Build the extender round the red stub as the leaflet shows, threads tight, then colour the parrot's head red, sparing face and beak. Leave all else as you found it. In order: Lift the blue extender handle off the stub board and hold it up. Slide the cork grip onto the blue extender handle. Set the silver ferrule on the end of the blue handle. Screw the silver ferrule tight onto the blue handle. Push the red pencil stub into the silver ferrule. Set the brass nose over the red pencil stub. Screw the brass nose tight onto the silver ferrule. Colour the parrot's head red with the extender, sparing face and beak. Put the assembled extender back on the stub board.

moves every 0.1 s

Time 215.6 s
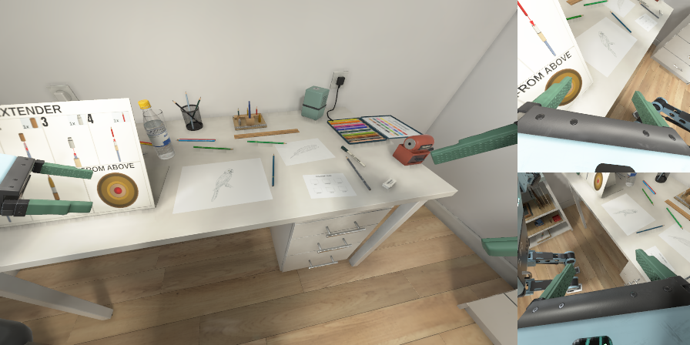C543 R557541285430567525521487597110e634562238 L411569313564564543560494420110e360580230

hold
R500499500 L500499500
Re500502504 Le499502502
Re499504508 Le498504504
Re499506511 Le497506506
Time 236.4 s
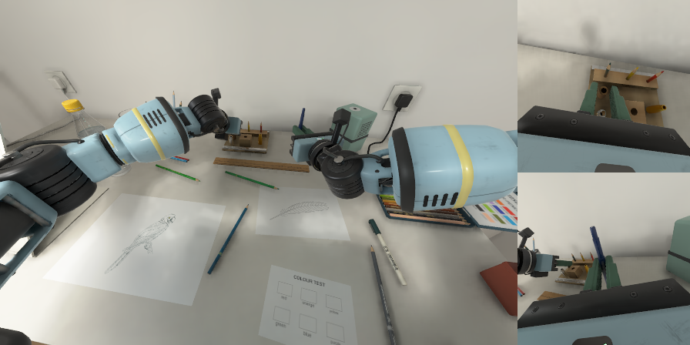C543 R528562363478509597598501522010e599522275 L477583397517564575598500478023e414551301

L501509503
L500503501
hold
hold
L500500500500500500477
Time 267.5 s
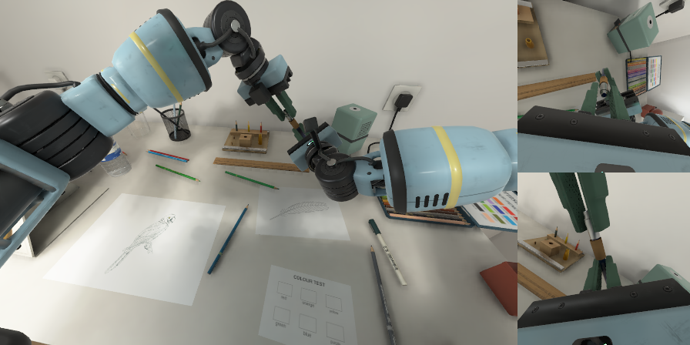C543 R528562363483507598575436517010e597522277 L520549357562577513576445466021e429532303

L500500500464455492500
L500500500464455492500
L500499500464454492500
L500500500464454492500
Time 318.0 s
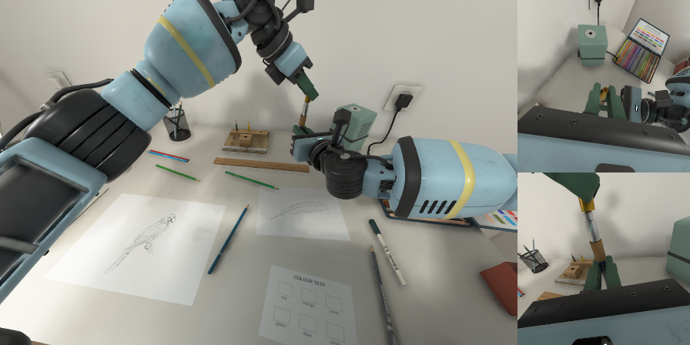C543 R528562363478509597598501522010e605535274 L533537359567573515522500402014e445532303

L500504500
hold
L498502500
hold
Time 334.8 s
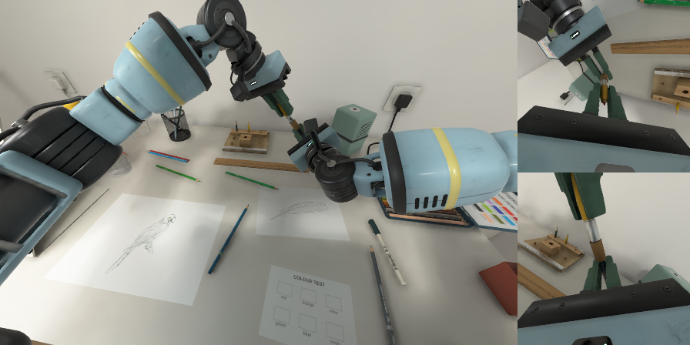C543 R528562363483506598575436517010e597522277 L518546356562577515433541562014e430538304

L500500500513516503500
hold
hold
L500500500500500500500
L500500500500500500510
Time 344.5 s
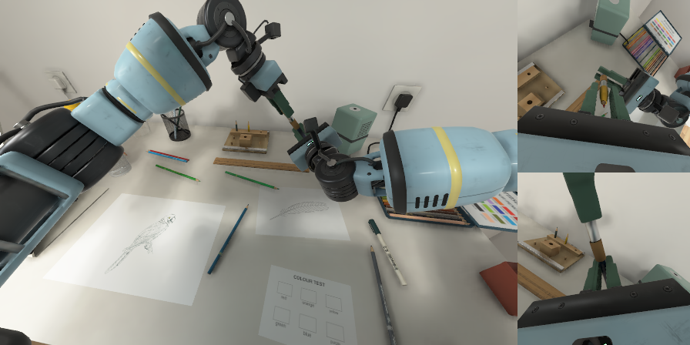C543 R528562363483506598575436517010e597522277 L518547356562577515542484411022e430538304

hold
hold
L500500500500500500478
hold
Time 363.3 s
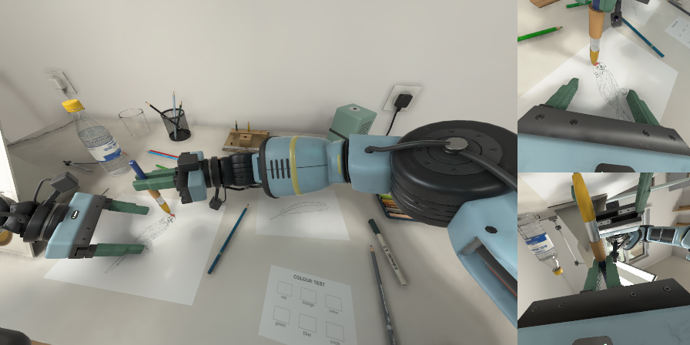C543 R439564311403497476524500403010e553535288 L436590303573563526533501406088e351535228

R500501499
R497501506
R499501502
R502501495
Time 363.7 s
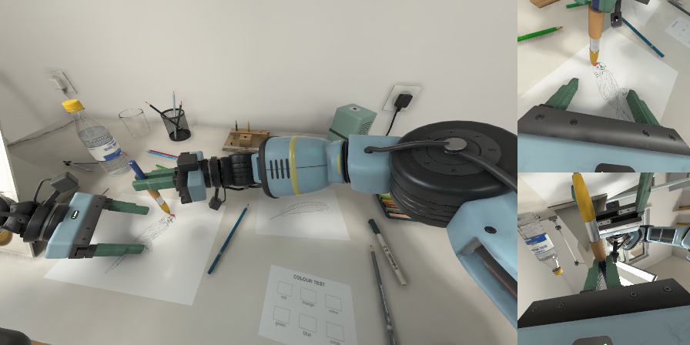C543 R439564311403497476524500403010e553535288 L436590303573563526533501406088e351535228

R500501499
R497501505
R498501501
R502500495
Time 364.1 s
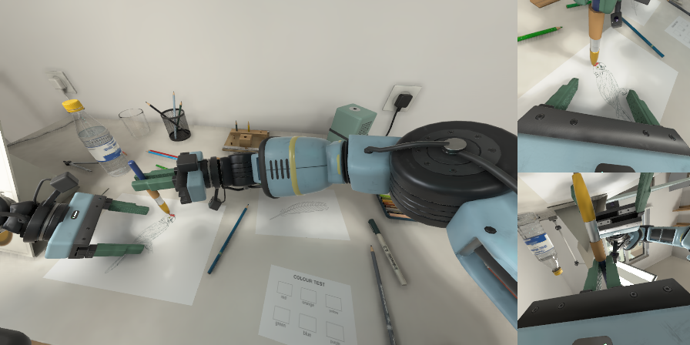C543 R439564311403497476524500403010e553535288 L436590303573563526533501406088e351535228

R500500499
R497501505
R498501502
R502501496
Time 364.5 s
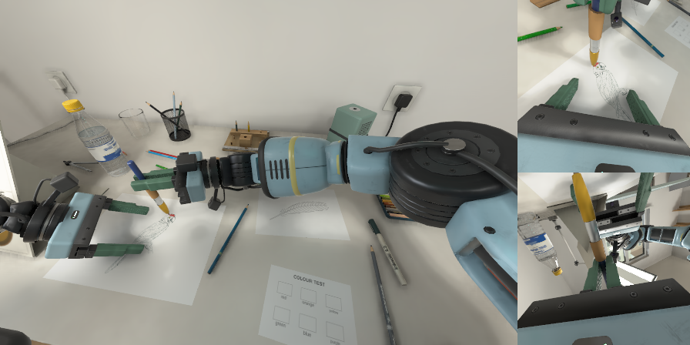C543 R438564311403497476524500403010e553536288 L436590303573563526533501406088e351535228

R500501499
R497501505
R499501501
R502501496
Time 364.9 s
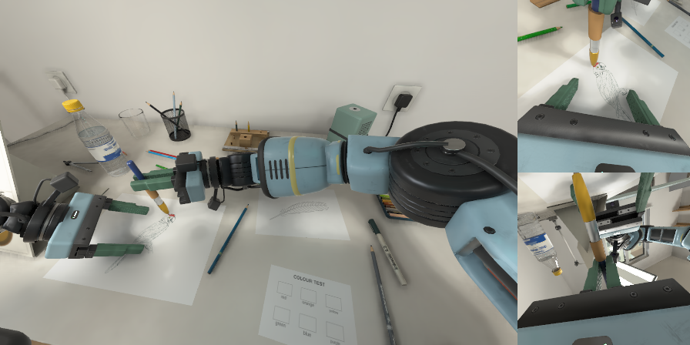C543 R438564310403497476524500403010e553536288 L436590303573563526533501406088e351535228

R500501499
R497501504
R499501501
R502501497
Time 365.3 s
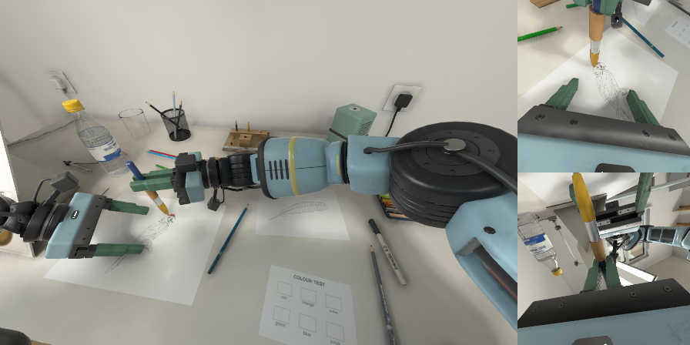C543 R438564310403497476524500403010e553536288 L436590303573563526533501406088e351535228

R500501500
R497501504
R499501501
R501501496
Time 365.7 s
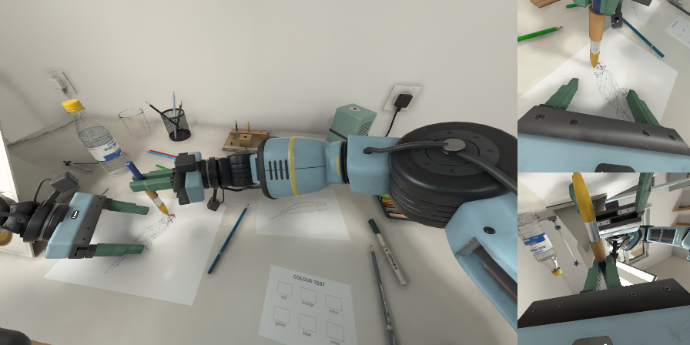C543 R438564310403497476524500403010e553536288 L436590303573563526533501406088e351535228

R500501499e498497500
R498501504
R499501501
R501501497
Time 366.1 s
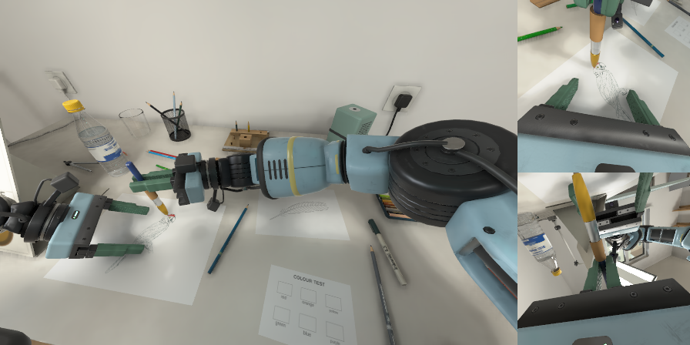C543 R438564310403497476524500403010e552535288 L436590303573563526533501406088e351535228

R500501500
R497501504
R498501502
R501501499
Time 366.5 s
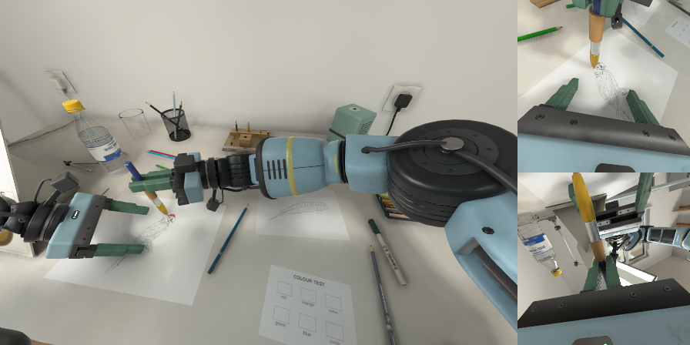C543 R438564310403497476524500403010e552535288 L436590303573563526533501406088e351535228

R501501498
R500501499
hold
hold
R500501499
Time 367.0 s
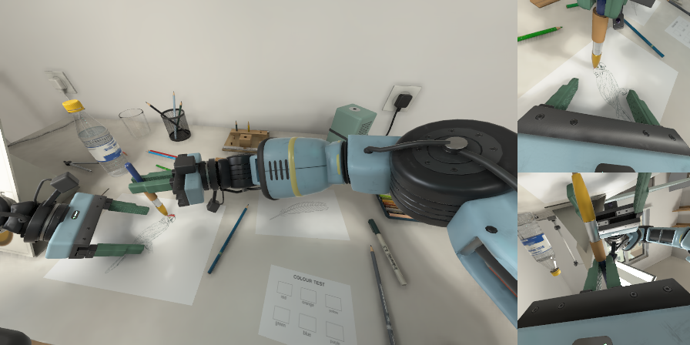C543 R438564309403497476524500403010e553535288 L436590303573563526533501406088e351535228

R501501499
R499501502
R497501505
R499500501
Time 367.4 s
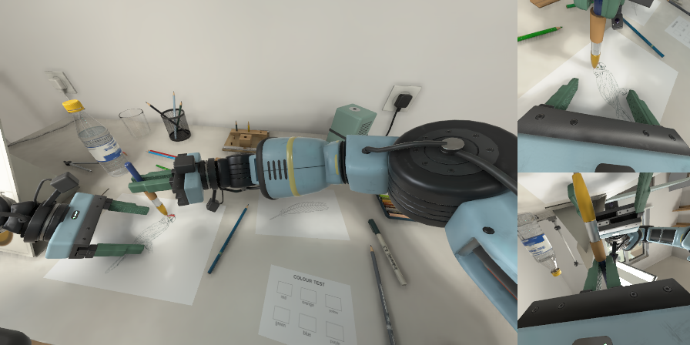C543 R438564310403497476524500403010e552535288 L436590303573563526533501406088e351535228

R502500496
R500501499
R497501505
R498501501
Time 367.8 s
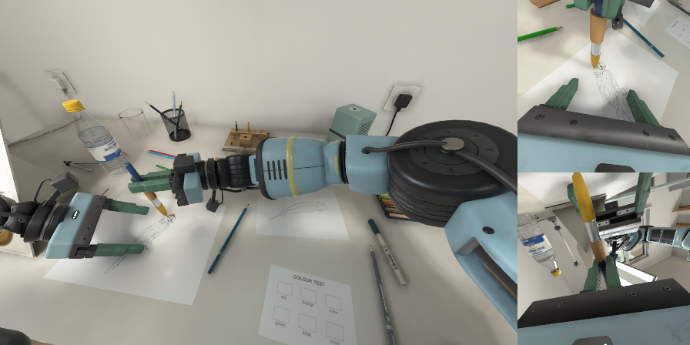C543 R437564310403497476524500403010e552535288 L436590303573563526533501406088e351535228

R502501496
R500501500
R497501506
R499501501
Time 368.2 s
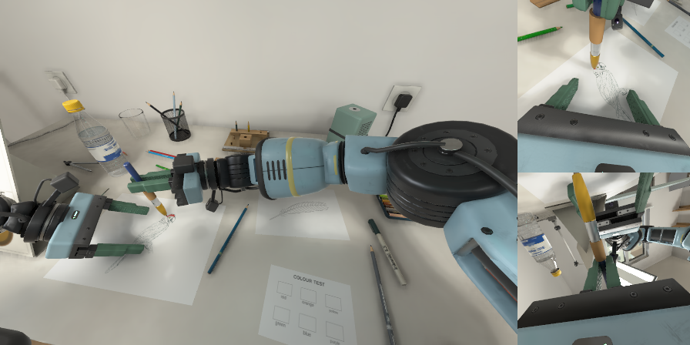C543 R437564310403497476524500403010e552535288 L436590303573563526533501406088e351535228

R502501495
R500500499
R497500505
R499501500
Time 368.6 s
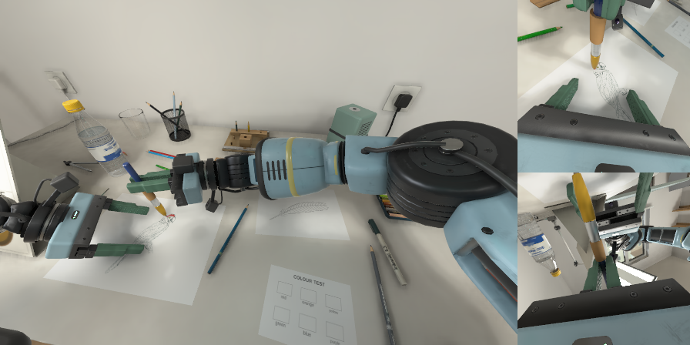C543 R437564310403497476524500403010e552535288 L436590303573563526533501406088e351535228

R503501493
R501501499
R496501508
R498501503
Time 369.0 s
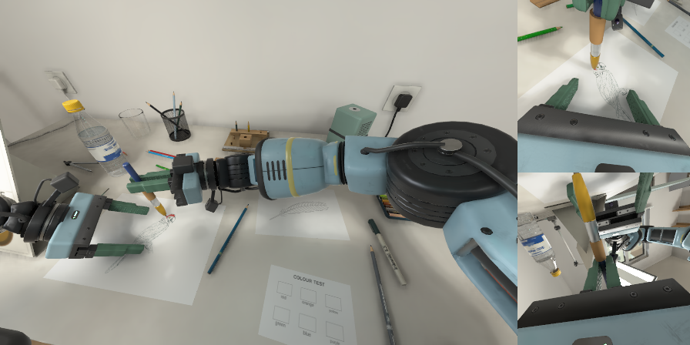C543 R437564310403497476524500403010e552536288 L436590303573563526533501406088e351535228

R503501493
R506501489
R505501489
R501501498
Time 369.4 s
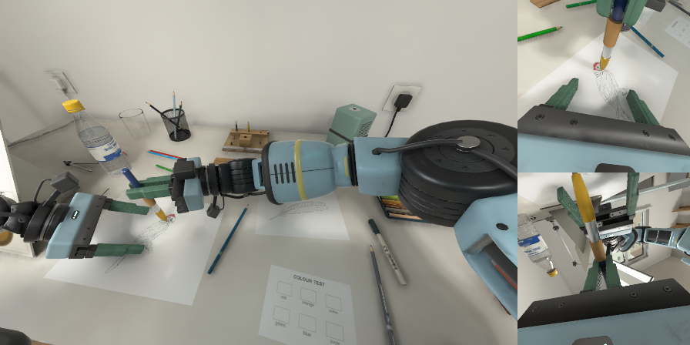C543 R439564306403496476524500403010e556535288 L436590303573563526533501406088e351535228

R496501508
R493501513
R494501511
R499501502
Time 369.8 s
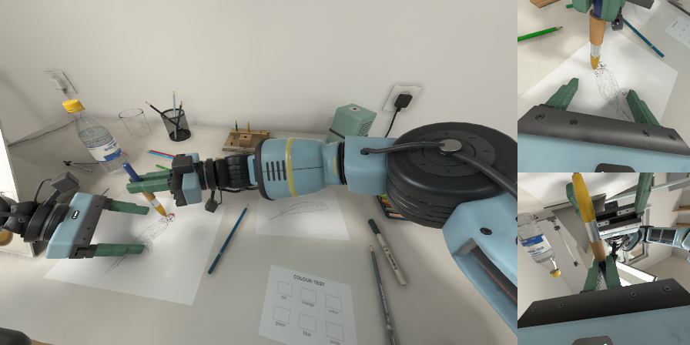C543 R437564310403497476524500403010e552536288 L436590303573563526533501406088e351535228

R503501494
R505501490
R505501489
R501501498
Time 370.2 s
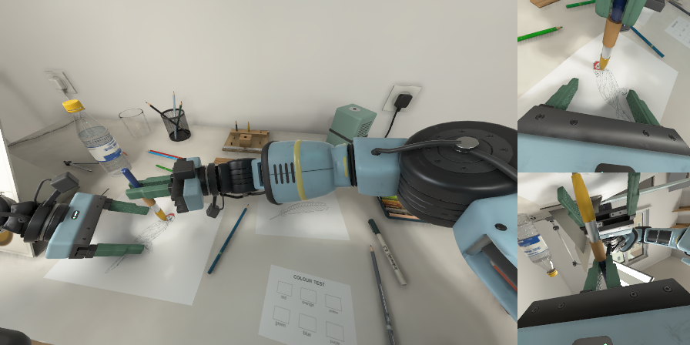C543 R439564306403497476524500403010e555536288 L436590303573563526533501406088e351535228

R496500507
R493501512
R494501511
R499501502
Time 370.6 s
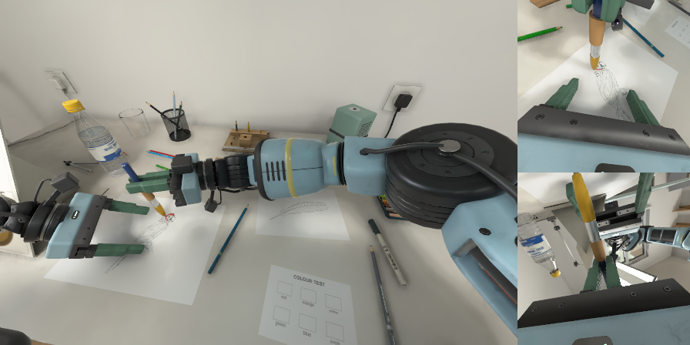C543 R436564310403497476524500403010e552536288 L436590303573563526533501406088e351535228

R503501494e506496500
R506501490
R505501490
R500501498
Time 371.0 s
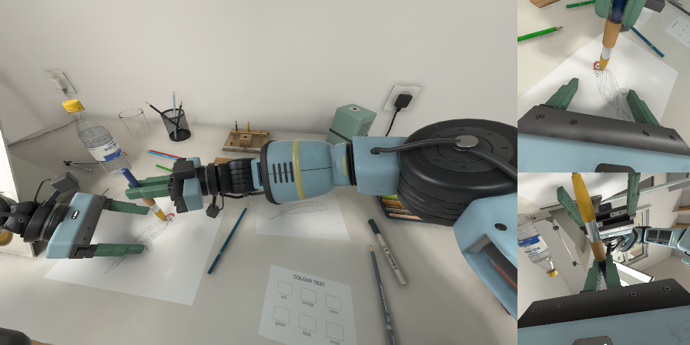C543 R438564306403496476524500403010e555535288 L436590303573563526533501406088e351535228

R496500507
R496501507
hold
hold
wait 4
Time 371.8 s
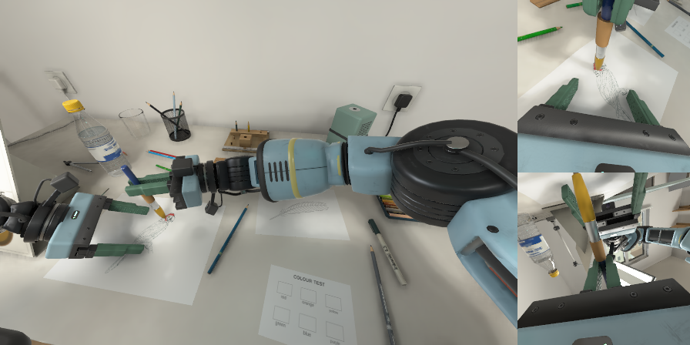C543 R437564308403497476524500403010e553535288 L436590303573563526533501406088e351535228

R500495500
R500490500
R500488500
R500489500
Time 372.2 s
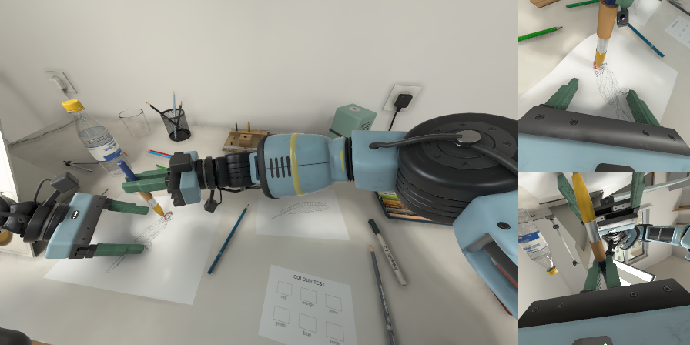C543 R437561308403497476524500403010e554533288 L436590303573563526533501406088e351535228

R500490500
R500491501
R500495501
R500500501
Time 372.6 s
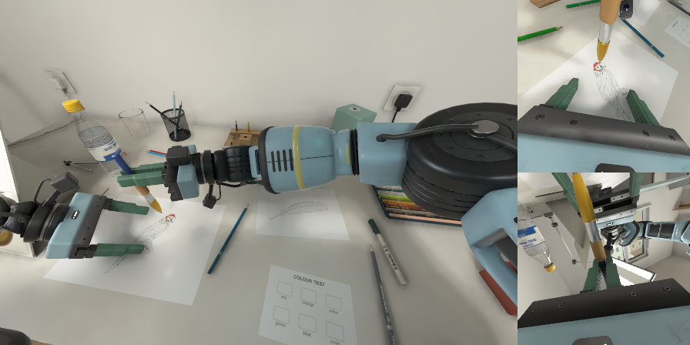C543 R437557308403497476524500403010e554530287 L436590303573563526533501406088e351535228

R500507501
R499512501
R499513500
R500512500
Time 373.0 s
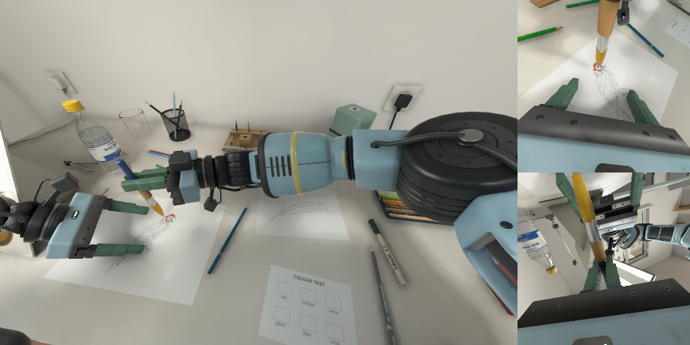C543 R437561308403497476524500403010e554533288 L436590303573563526533501406088e351535228

hold
hold
hold
R499501500
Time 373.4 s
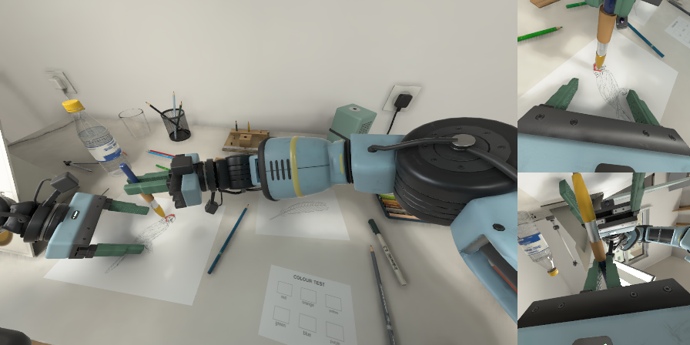C543 R437563308403497476524500403010e554534288 L436590303573563526533501406088e351535228

hold
hold
R500500501
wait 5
R499501501
hold
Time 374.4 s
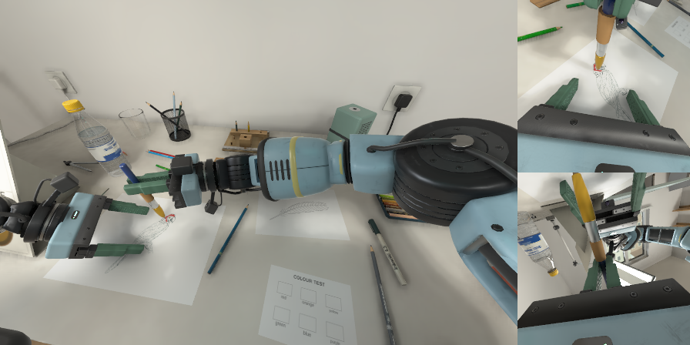C543 R437563308403497476524500403010e553535288 L436590303573563526533501406088e351535228

hold
R500500501
hold
R500502501
R499503501
R499503501
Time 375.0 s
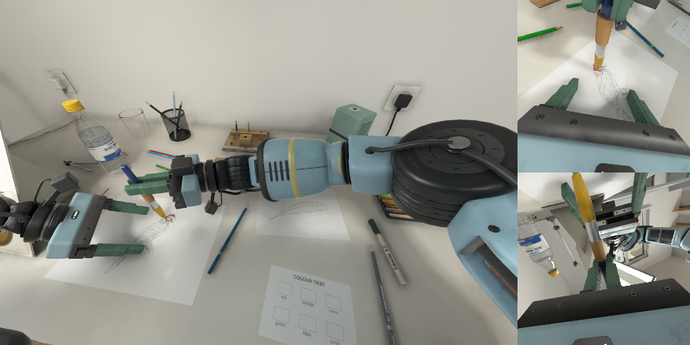C543 R437564308403497476524500403010e553535288 L436590303573563526533501406088e351535228

R499503501
R497502505
R496501508
R499501502
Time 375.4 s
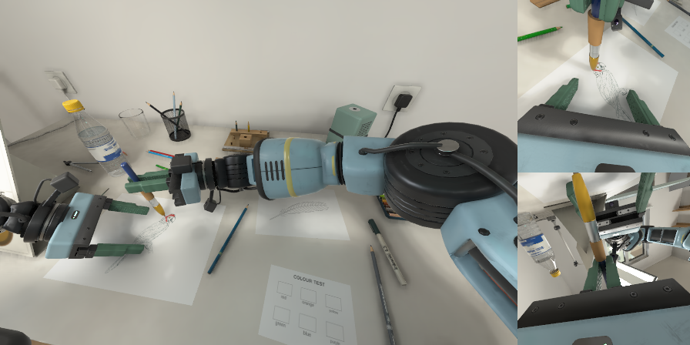C543 R436564310403497476524500403010e551536288 L436590303573563526533501406088e351535228

R503502494
R505501490
R505501490
R501501498
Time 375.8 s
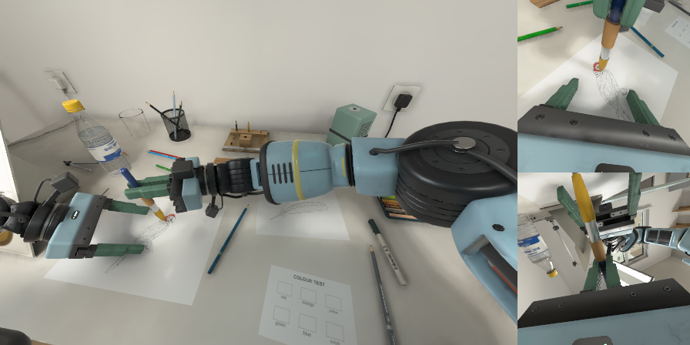C543 R438564306403496476524500403010e555536288 L436590303573563526533501406088e351535228

R496501507
R493501511
R494501511
R499501502
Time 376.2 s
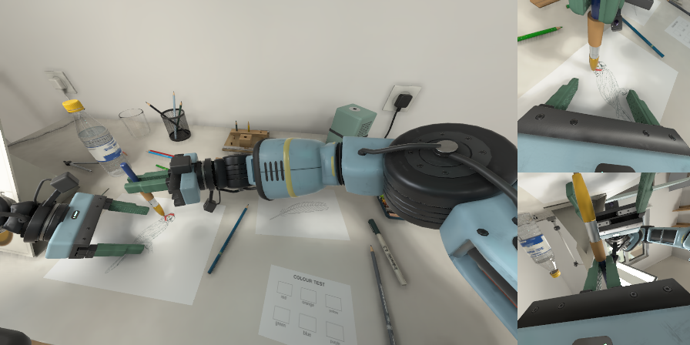C543 R436564310403497476525500403010e551536288 L436590303573563526533501406088e351535228

R503501494
R505501491e508494500
R505501491e508495500
R501501498
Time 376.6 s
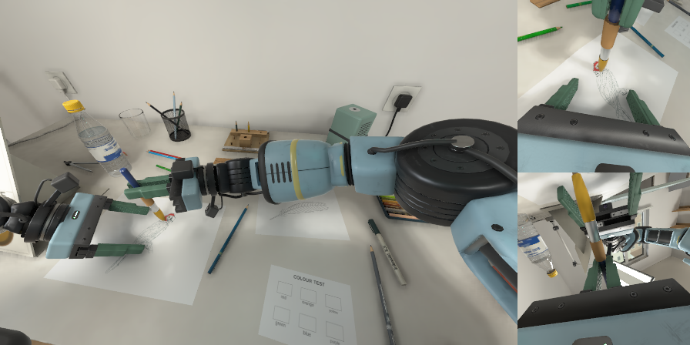C543 R438564306403496476524500403010e554535288 L436590303573563526533501406088e351535228

R497501506
R494501510
R494501510
R498501503
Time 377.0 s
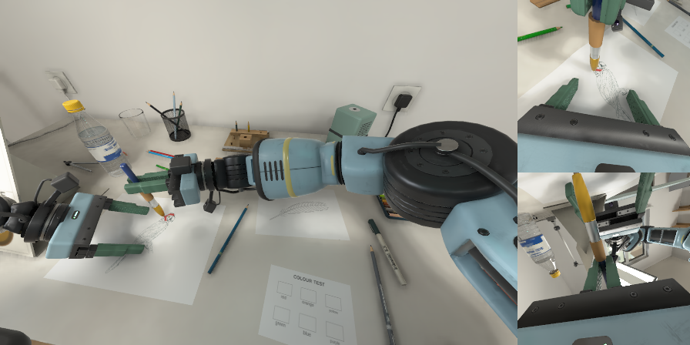C543 R436564310403497476524500403010e551535288 L436590303573563526533501406088e351535228

R503501495
R505501491
R504501491
R500501498
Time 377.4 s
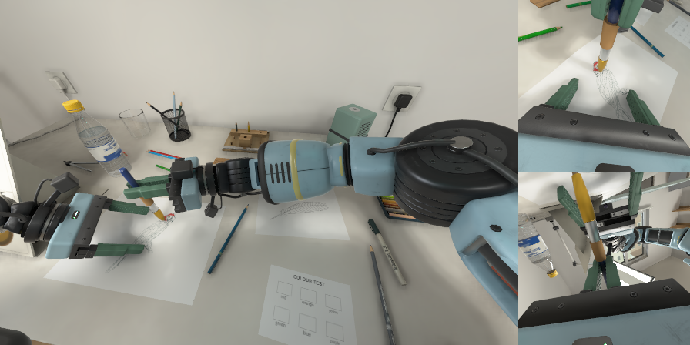C543 R437564306403496476524500403010e554535288 L436590303573563526533501406088e351535228

R497501506
R495501510
R495501509
R498501502
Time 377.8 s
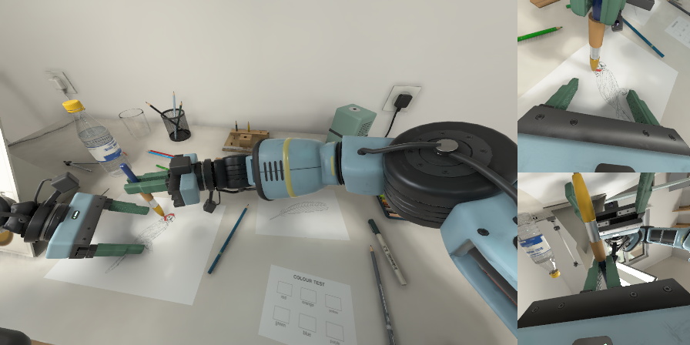C543 R436564309403497476524500403010e551536288 L436590303573563526533501406088e351535228

R502501495
R504501491
R505501492
R501501498
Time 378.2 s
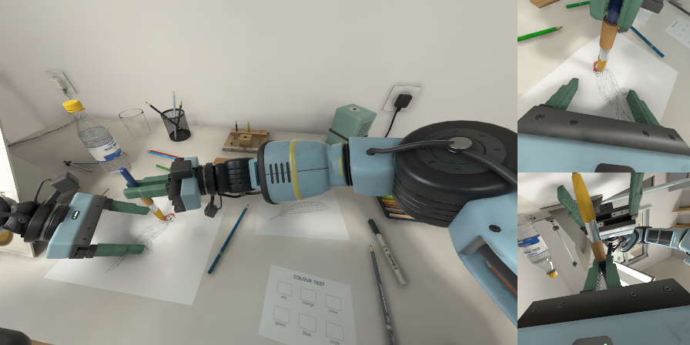C543 R437564306403496476524500403010e554535288 L436590303573563526533501406088e351535228

R497501506
R495501509
R495501508
R498501502
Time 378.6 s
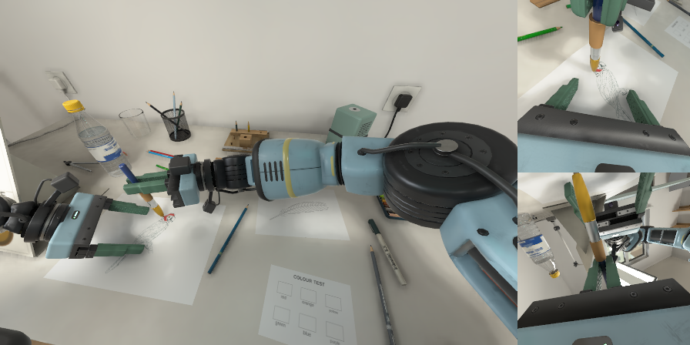C543 R436564309403497476524500403010e551536288 L436590303573563526533501406088e351535228

R502501495
R504501492
R504501492
R501501498
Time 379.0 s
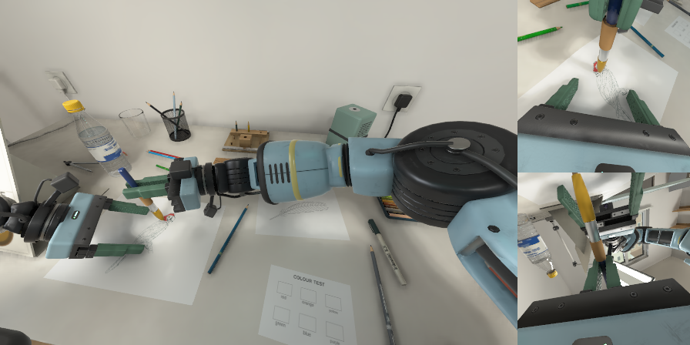C543 R437564306403497476524500403010e553536288 L436590303573563526533501406088e351535228

R497501505
R495501509
R496501508
R499501502
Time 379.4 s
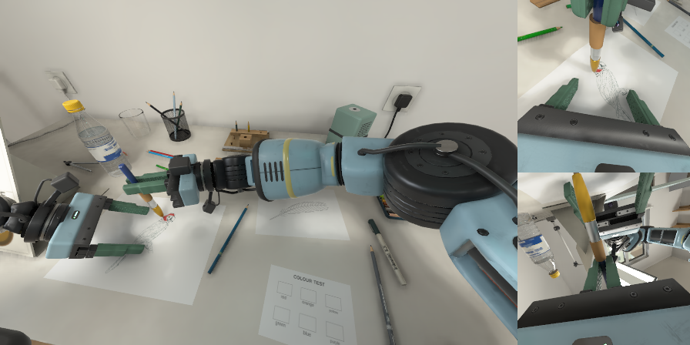C543 R436564309403497476524500403010e551536288 L436590303573563526533501406088e351535228

R502501495
hold
hold
R500501499
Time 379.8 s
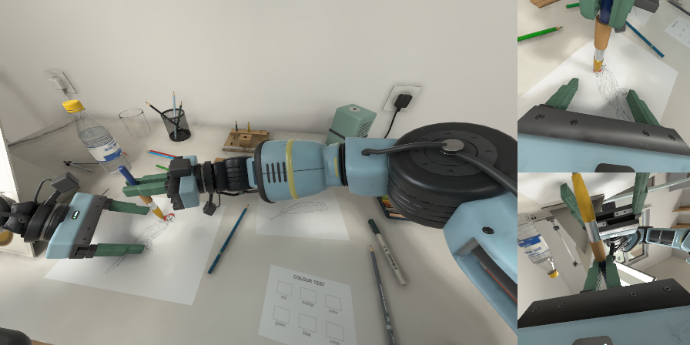C543 R436564308403497476524500403010e552536288 L436590303573563526533501406088e351535228

hold
hold
R502501497
R503501495
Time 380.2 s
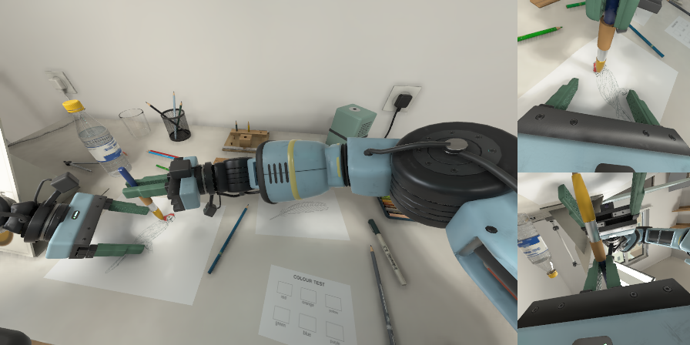C543 R437564307403497476524500403010e553536288 L436590303573563526533501406088e351535228

R500501500
R497501506
R495501508
R495501508
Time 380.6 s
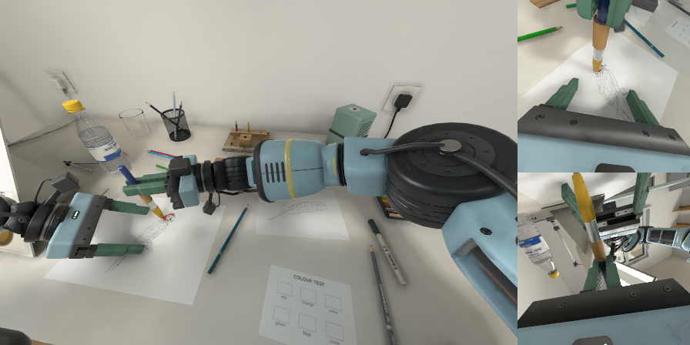C543 R436564308403497476524500403010e552536288 L436590303573563526533501406088e351535228

R499501502
R503501495
R504501491
R503501493
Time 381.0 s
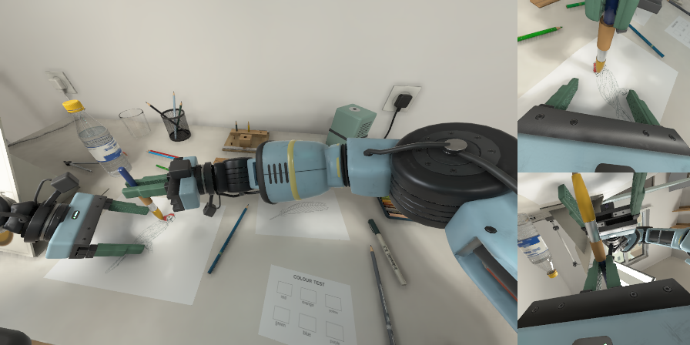C543 R436564306403497476524500403010e553536288 L436590303573563526533501406088e351535228

R498501503
R494501511
R498501502e494497500
R504501491e507494500
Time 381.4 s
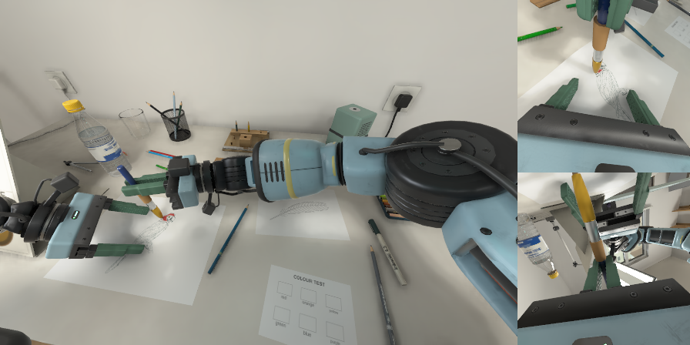C543 R436564307403497476524500403010e551535288 L436590303573563526533501406088e352535228

R501501498e502499500
R496501509
R498501502
R503501492
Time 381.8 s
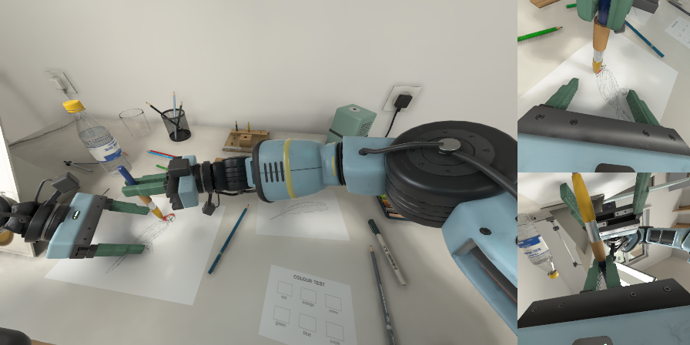C543 R436564307403497476524500403010e551535288 L436590303573563526533501406088e352535228

R501501498
R496501508
R498501502
R503501492
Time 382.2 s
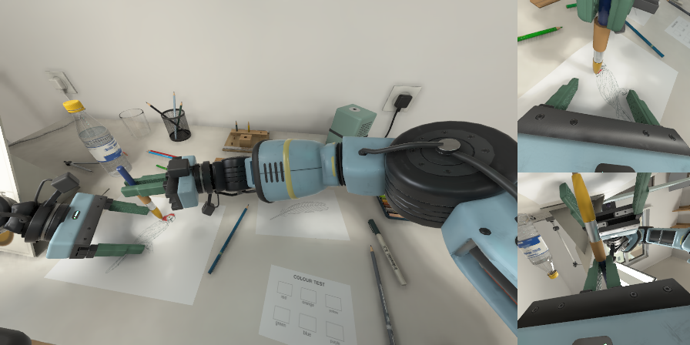C543 R436564307403497476524500403010e551535288 L436590303573563526533501406088e351535228

R501501498
R496501507
R498501502
R503501494
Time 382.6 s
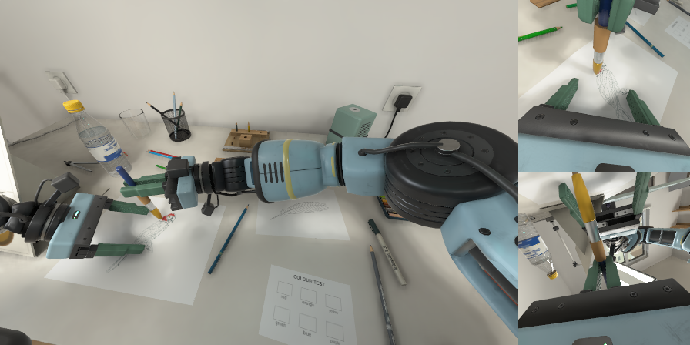C543 R435564307403497476524500403010e551536288 L436590303573563526533501406088e351535228

R501501498
R497501506
R498501502
R503501495
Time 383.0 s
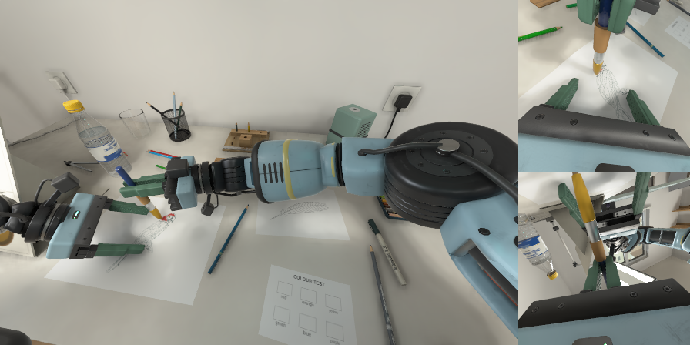C543 R435564307403497476524500403010e551536288 L436590303573563526533501406088e351535228

R501501498
R497501505
R498501501
R502501495
